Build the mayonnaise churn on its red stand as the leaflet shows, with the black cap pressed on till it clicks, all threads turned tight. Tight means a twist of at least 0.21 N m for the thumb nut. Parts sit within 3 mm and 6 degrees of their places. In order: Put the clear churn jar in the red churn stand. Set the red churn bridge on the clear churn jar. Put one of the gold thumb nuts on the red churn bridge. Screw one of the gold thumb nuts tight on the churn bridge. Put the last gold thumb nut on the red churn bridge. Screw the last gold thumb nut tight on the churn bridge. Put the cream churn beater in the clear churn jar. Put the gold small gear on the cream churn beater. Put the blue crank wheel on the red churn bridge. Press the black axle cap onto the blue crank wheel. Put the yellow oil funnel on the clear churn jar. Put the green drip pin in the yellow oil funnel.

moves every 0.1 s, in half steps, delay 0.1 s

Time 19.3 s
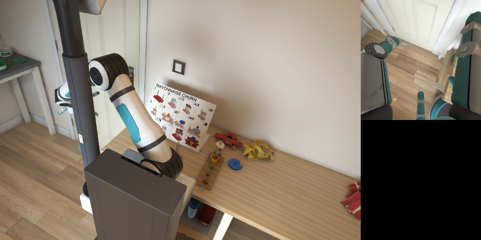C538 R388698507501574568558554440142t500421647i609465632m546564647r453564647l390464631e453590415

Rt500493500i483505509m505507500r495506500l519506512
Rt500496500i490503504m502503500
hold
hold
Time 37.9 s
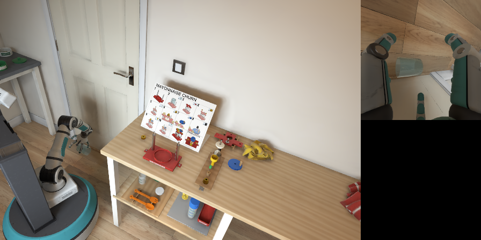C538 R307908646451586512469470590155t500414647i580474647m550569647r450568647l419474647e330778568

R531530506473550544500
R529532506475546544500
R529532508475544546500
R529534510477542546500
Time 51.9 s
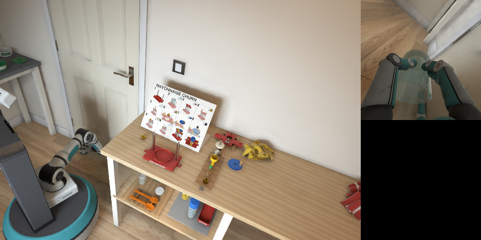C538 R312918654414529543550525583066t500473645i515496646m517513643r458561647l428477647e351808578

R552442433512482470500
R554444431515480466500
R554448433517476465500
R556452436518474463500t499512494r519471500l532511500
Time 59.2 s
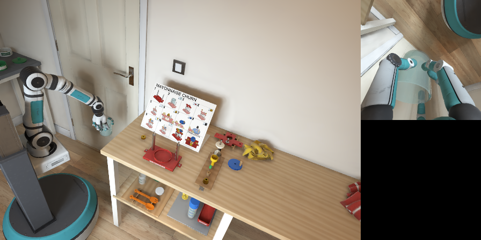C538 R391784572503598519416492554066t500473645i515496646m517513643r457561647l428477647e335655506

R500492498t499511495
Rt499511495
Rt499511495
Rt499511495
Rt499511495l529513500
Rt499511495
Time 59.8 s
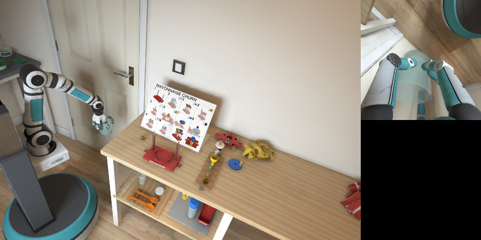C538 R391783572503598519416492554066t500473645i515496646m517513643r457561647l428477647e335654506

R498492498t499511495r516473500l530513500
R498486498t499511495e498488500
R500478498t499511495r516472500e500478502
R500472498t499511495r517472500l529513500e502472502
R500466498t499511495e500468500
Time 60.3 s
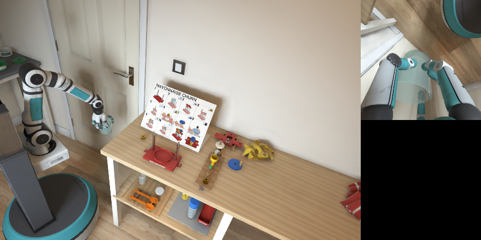C538 R391780572503598519416492554066t500473645i515496646m517513643r457561647l428477647e335651506

R500458498t499511495e500462500
R500452498t499511495r516473500l530513500e498458498
R500446498t499511495i482502489e495456495
R500446498t499511495m480498492r517472500e495456495
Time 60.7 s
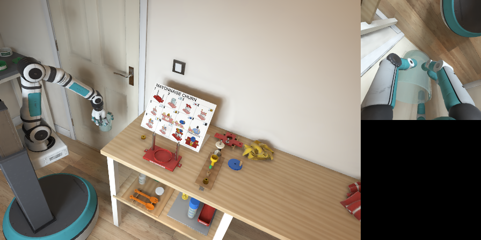C538 R391771572503598519416492554066t500473644i514496646m517513643r457561647l428477647e334642505

R500450498t499511495e496456497
R498456498t499510495e500458500
R498458500t499510495e500458500
R500456500t499510495e500458500
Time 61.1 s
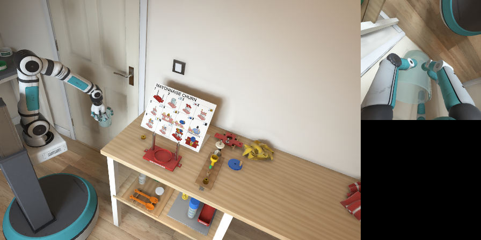C538 R391762572503598519416492554066t500474644i514496646m517513643r457561647l428477647e334635505

R500454498t499510495l529513500e498458500
R501454496t499510495e498458498
R500456498t499510495e500458500
R500456498t499510495l530513500e500458500
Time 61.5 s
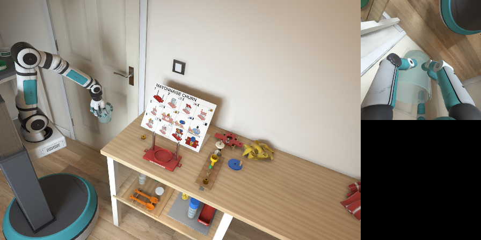C538 R391751572503598519416492554066t500474644i514496646m517513643r457561647l427477647e334624505

R500456498t499510495e500458500
R500458498t499510495e500458500
R500456498t499510495e498458500
R498456498t499510495e498458500
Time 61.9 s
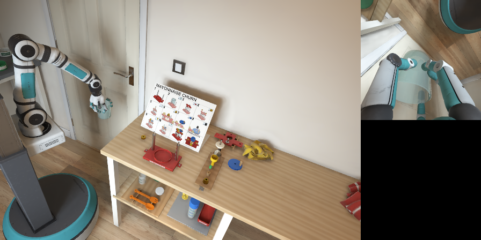C538 R391743573503598519416492554066t500474644i514496646m517513643r457561647l428477647e334615505

R498456498t499510495e500458500
R500454498t499510495l529513500e500458500
R500456498t499510495e500458500
R500454498t499510495r516472500e498458500
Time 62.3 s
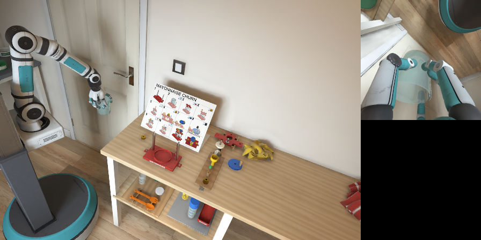C538 R391733573503598519416492554066t500474644i514496646m517513643r457561647l427477647e334605505

R500456498t499510495l530513500e500458500
R500456498t499510495e500458500
R500458498t499510495l529513500e500458500
R500456498t499510495e500458500
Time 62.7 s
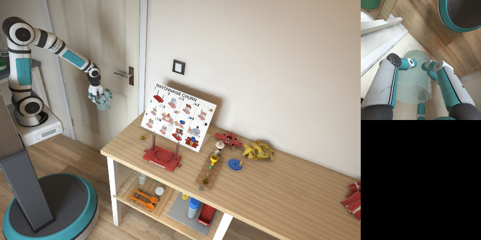C538 R391724573503598519416492554066t500474644i514496646m517513643r457561647l427477647e334596505

R500456498t499510496e500458500
R500454498t499510496e498458498
R498456498t499510495e498458500
R499456496t499510495l529514500e498458500
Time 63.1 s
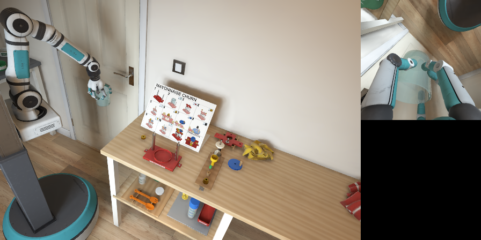C538 R391715573503598519416492554066t500474645i514496646m517513643r457561647l427477647e334587505

R501458496t499510495e500458500
R500456498t499510495e500458500
R500454498t499510495e500458500
R500454498t499510495e500458500
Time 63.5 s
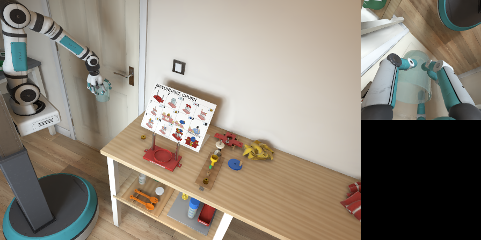C538 R391707573503598519416492554066t500474644i514496646m517513643r457561647l427477647e334580505

R500458498t499510495e502458502
R500466498t499510495e505458505
R500472498t499510495e505464505
R501480496t499510495e502476502
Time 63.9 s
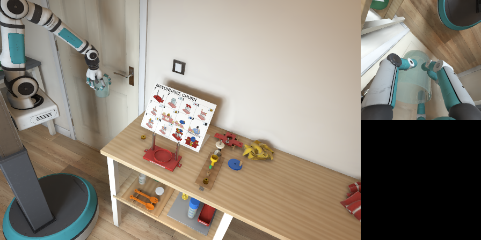C538 R391699573503598519416492554066t500474644i514496646m517513643r457561647l427477647e334571505

R499488496t499510495e500488500
Rt499510495e498498498
R500494498t499510495
Rt499510495
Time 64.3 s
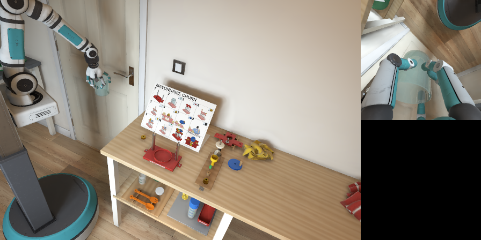C538 R391697572503598519416492554066t500474644i514496646m517513643r457561647l427477647e335568506

Rt499510495i483502490
Rt499510495
R503496495500502500500t499510495
R513492484500506500500t499510495
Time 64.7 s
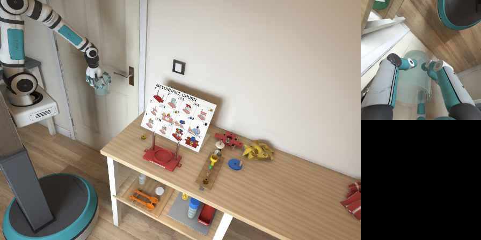C538 R391696572503598519417492555066t500474644i514496646m517513643r457561647l427477647e335568506

R526488471500510500500t499510495
R539484457500514500500t499510495
R549480447500518500500t499510495
R557478438500522498500t499510495
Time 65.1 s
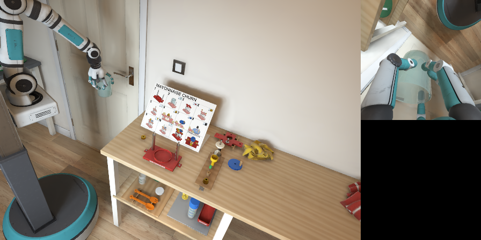C538 R399694564505598518423492563066t500474644i514496646m517513643r457561647l427477647e334568503

R562476433500524498500t499510495
R565476429500524500500t499510495
R567478430500522500500t499510495
R567480432498522500500t499510495
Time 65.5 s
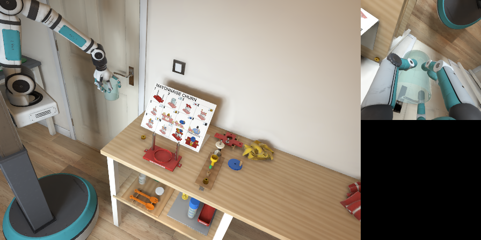C538 R411690552508598518433492574066t500474644i514496646m517513643r457561647l427477647e334568501

R567480432498520500500t499510495m480497491
R567482430500520498500t499510495l528514500
R567484430500520498500t499510495
R567484430498518500500t499510495l529514500
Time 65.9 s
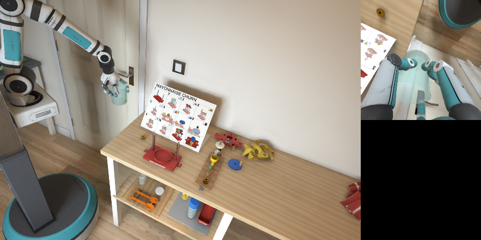C538 R427686535511598516447492584066t500474644i514496646m517513643r457561647l427477646e339568500

R567484432498518500500t499510495
R565486431498518498500t499510495
R565486429500516498500t499510495
R567486430500514500500t499510495
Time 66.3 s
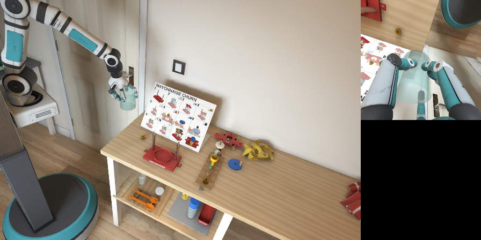C538 R440683522513598514457493590066t500474644i514496646m517513643r457561647l427477646e345569499

R567488430498514500500t499510495
R565492431498514498500t499510495
R565492431500514498500t499510495
R567494432500512500500t499510495
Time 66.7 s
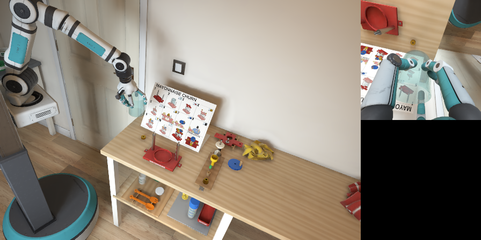C538 R455682507514598513466493594066t500474644i514496646m517513643r457561647l427477646e354572497

R567496430500512500500t499510495
R565498429498512498500t499510495
R565500431498512498500t499509495
R565504431500510498500t499509495
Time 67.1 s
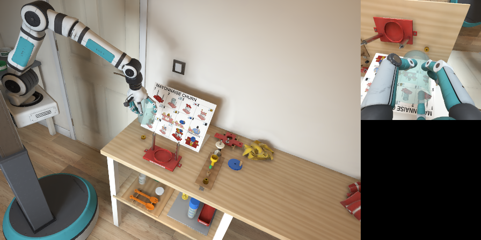C538 R471682490515598511476493597066t500474644i514496646m517513643r457561647l427477646e369579492

R565506431500508498500t499510496l528514500
R565508431t499509496
R562508435t499509496
R554508441t499510496l529514500
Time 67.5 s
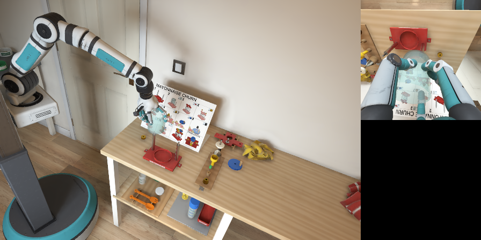C538 R486684476515598511479492598066t500474644i514496646m517513643r457561647l427477646e381588485

R542504453t499510496r516471500
R529502467t499510496
R518500479t499510495r516472500
R506498489t499510495
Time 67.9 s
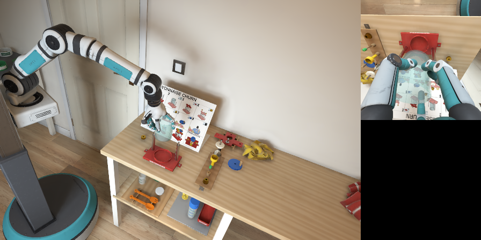C538 R493685468515598511479493598066t500474645i514496646m517513643r457561647l427477646e387594482

Rt499510495
Rt499509495
Rt499509495
Rt499509495
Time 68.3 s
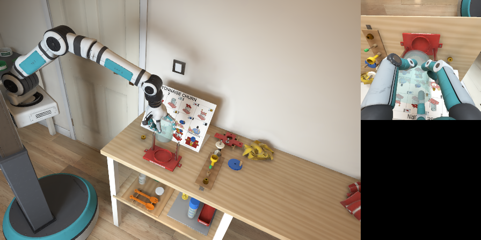C538 R493685467516598511479493598066t500474644i514496646m517513643r457561647l427477646e388595482

Rt499509496i484503490r516471500
R496496501t499509496l528514500
R494496501t499509496r516472500
Rt499509496
Rt499509496l529514500
Rt499509496r516471500
Rt499509496
R500504502t499509496
